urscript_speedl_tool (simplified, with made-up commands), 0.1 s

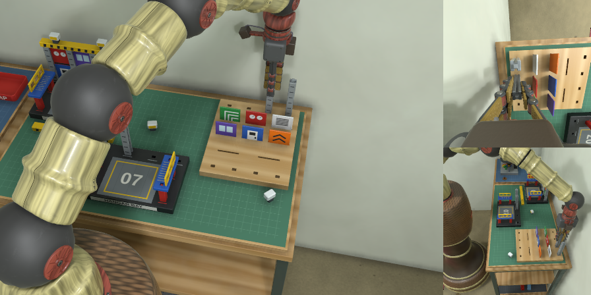R 140 967 1032, 0 100 0, -21 0 -98, 17. Base. Camera 1094, 0 76 65, 100 -1 0

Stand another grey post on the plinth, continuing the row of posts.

speedl(in_tool([0.001, 0.000, -0.043, 0.00, 0.00, 0.00]), a=5)
rq_move(240)
set_base([0.000, 0.000, 0.00])
